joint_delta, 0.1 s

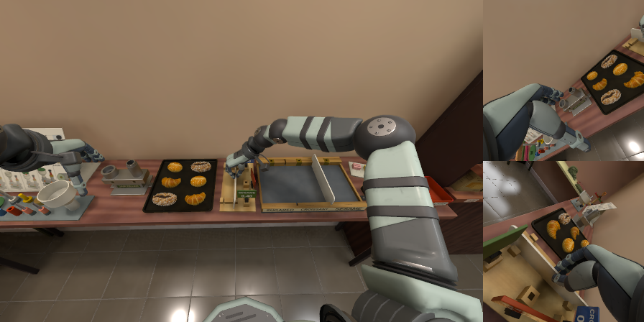R joints 115 28 48 84 21 -32 -92, 557 -93 65, 1 0 -100, 24 97 0, 0, tips 13 32 104, 20 45 106, 5 45 105, -8 34 53. L joints 158 50 56 116 74 -13 -28, 458 251 280, 0 1 -100, -100 0 0, 81, tips 13 10 103, 18 -89 104, 3 -90 105, -11 -90 102. Torso joints 596. Base. Camera 133 -18 581, 68 -16 -71, -23 -97 0

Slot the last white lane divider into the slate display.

R520499503502508488510499t501508498i499495498m500496498r500500498 L501500500501500500500500 B500500500
